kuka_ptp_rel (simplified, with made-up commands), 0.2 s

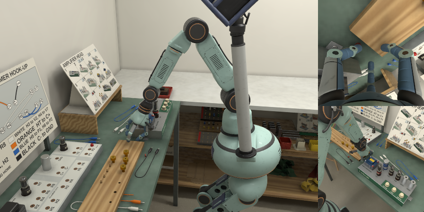R joints -19 17 126 12 4 -21, 435 178 891, 37 20 -91, 80 42 42, 53, tips 0 -33 146, 30 18 146, -31 18 146. Torso joints 241. Base. Camera -87 1375 1668, 27 -86 -42, -96 -29 -1

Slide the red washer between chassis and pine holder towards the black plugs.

PTP_REL {A1 -0.36, A2 -0.56, A3 1.08, A4 -0.74, A5 -0.59, A6 1.02}
GRIP(56.5)
SET_thumb({thumb_x 0.0, thumb_y -1.0, thumb_z 0.0})
